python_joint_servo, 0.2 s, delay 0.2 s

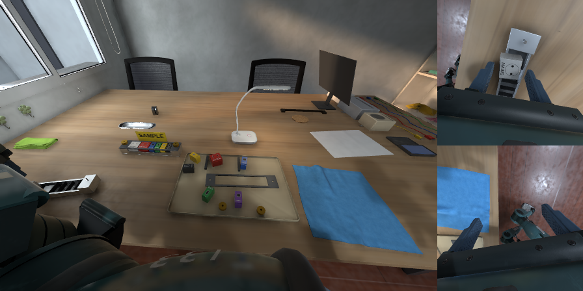R joints 133 85 -111 116 -77 107 -94, 340 -402 976, 0 1 -100, -81 -59 -1, 110. L joints 104 118 -96 65 -98 94 -109, 93 759 836, 0 -1 -100, 84 55 -1, 58. Torso joints 290. Base. Head 24 40. Camera 107 34 1227, 70 31 -64, 41 -91 0
right.servo_j([2.317, 1.490, -1.944, 2.022, -1.349, 1.872, -1.647])
right.gripper.move(0.110)
left.servo_j([1.819, 2.059, -1.680, 1.142, -1.715, 1.635, -1.907])
left.gripper.move(0.058)
torso.move(0.290)
base.move(0.000, 0.000, 0.000)
head.move(0.418, 0.700)

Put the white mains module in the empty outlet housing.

left.servo_j([1.844, 2.071, -1.794, 1.165, -1.688, 1.546, -1.808])
left.gripper.move(0.018)
head.move(0.415, 0.700)
